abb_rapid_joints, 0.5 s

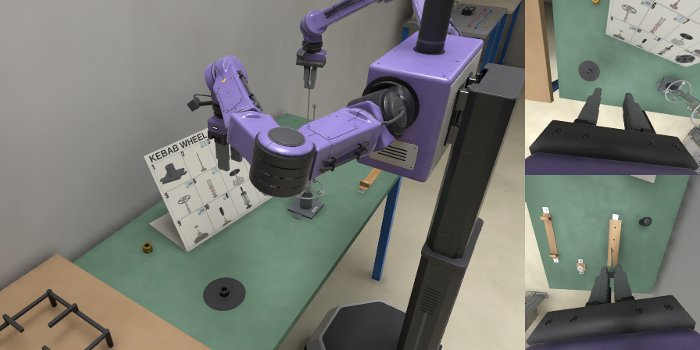R joints 141 43 27 105 -38 -73 129, 499 -288 296, 1 0 -100, 96 27 1, 12. L joints 150 84 38 129 -45 -113 -100, 381 329 328, 0 1 -100, 0 -100 -1, 40. Torso joints 813. Base. Camera -180 1020 865, 47 -69 -55, -83 -56 0
T_ROB_R: MoveAbsJ [141.1,43.0,26.6,104.7,-37.9,-73.4,128.5], vmax, fine, tool0;
T_ROB_R: g_MoveTo 12.3;
T_ROB_L: MoveAbsJ [149.9,84.2,37.6,129.1,-44.8,-113.0,-100.3], vmax, fine, tool0;
T_ROB_L: g_MoveTo 40.3;
Set_torso [813.2];
Set_base [0.0,0.0,0.0];

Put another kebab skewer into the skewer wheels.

T_ROB_R: MoveAbsJ [147.0,33.9,39.3,112.3,-27.4,-79.8,128.6], vmax, fine, tool0;
T_ROB_R: g_MoveTo 0.3;
T_ROB_L: MoveAbsJ [149.9,84.3,37.5,129.1,-44.8,-113.1,-100.3], vmax, fine, tool0;
